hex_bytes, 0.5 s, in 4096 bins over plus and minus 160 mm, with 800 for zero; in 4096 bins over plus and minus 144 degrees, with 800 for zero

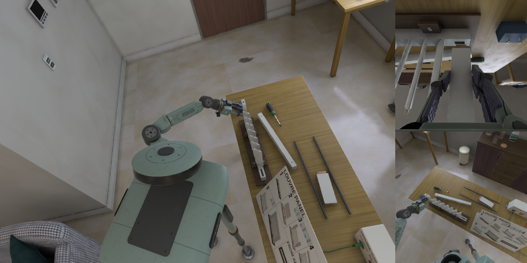R -47 1215 984, 75 66 8, -11 0 99, 44. Base. Camera 2170, -21 79 58, 97 26 0

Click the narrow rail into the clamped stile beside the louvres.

82D7D98377FA8007F8B58800800800
